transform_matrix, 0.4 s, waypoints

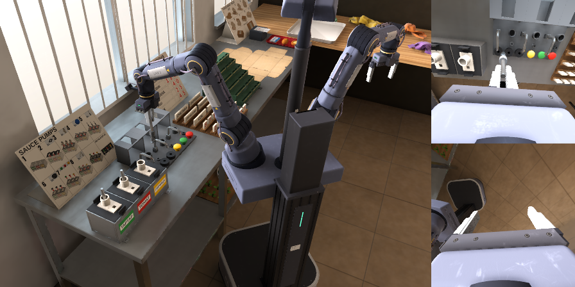R 182 -567 377, 0 0 -100, 0 -100 0, 110. L 297 508 282, 0 -1 -100, 71 -71 1, 11. Base. Camera -1102 655 1232, 75 -24 -62, -30 -95 0
right matrix: 1.000 0.000 -0.002 0.182 0.000 -1.000 0.001 -0.567 -0.002 -0.001 -1.000 0.377; gripper: 0.110
left matrix: 0.709 0.705 0.002 0.297 0.705 -0.709 -0.006 0.508 -0.003 0.005 -1.000 0.282; gripper: 0.011
base: 0.000 0.000 0.000

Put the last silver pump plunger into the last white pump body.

right matrix: 1.000 0.000 -0.001 0.181 0.000 -1.000 0.001 -0.567 -0.001 -0.001 -1.000 0.377
left matrix: 0.708 0.706 -0.003 0.166 0.706 -0.708 -0.004 0.587 -0.005 0.001 -1.000 0.301; gripper: 0.000
